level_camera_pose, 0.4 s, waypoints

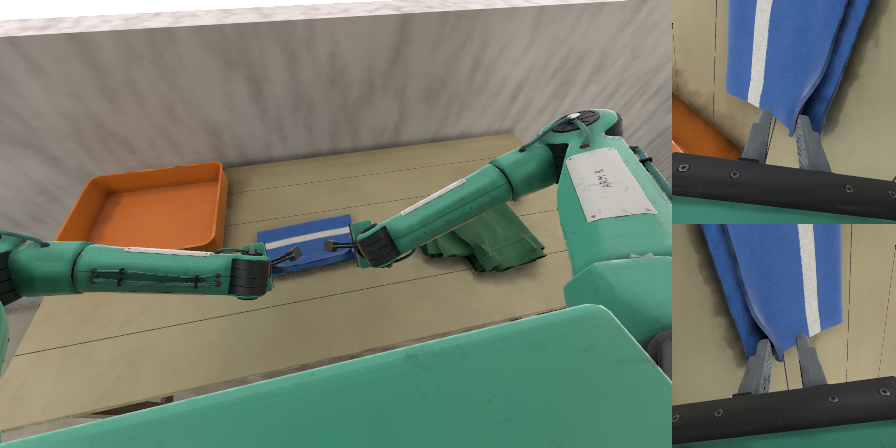R 54 607 403, -16 81 57, -21 -59 78, 26. L -194 608 339, -15 80 58, 21 60 -78, 26. Base. Head -12 52. Camera 658, 0 79 61, 100 0 0
R513652351484581557479441578026 L451652335485580558521560422026 B500500500 E500500

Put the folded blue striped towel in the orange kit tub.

R514642348487587548477450583039 L452642332487586549523551417039
